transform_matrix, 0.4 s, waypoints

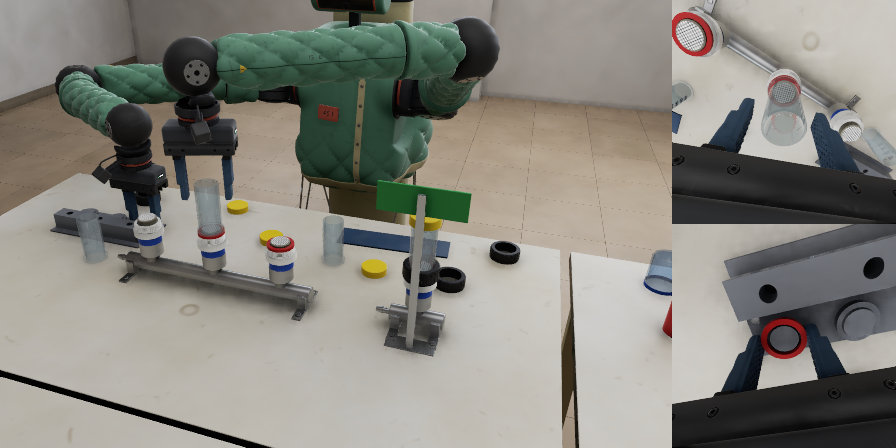R 753 -253 25, 0 0 -100, 0 -100 0, 46. L 901 2 194, 0 1 -100, 34 -94 0, 62. Base. Camera 1671 494 612, -83 -28 -48, -33 95 1
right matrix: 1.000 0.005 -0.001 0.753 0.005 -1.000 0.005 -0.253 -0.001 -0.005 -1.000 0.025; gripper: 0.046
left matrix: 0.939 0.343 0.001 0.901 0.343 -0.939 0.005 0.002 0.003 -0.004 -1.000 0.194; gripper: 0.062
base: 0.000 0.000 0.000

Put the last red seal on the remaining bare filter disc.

right matrix: 1.000 0.005 -0.001 0.780 0.005 -1.000 0.005 -0.232 -0.001 -0.005 -1.000 0.098; gripper: 0.034
left matrix: 0.939 0.343 0.002 0.895 0.343 -0.939 0.005 0.009 0.004 -0.004 -1.000 0.235
